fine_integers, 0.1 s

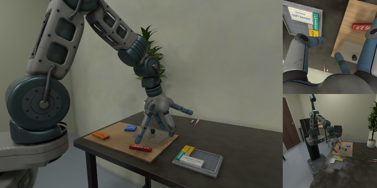R 622 96 103, 33 6 -94, -2 100 6, 45, tips 0 -32 158, 124 0 138, 0 32 157, -124 0 138. Camera 313 -456 355, 35 92 -17, 93 -36 -2
62170,9631,10271,-158,28027,853,4462,0,-3207,15775,12371,0,13844,0,3155,15733,-12387,0,13829

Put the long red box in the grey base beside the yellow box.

59138,11243,10458,3249,28018,1520,4478,0,-3124,15786,12383,0,13884,0,3198,15736,-12407,0,13872
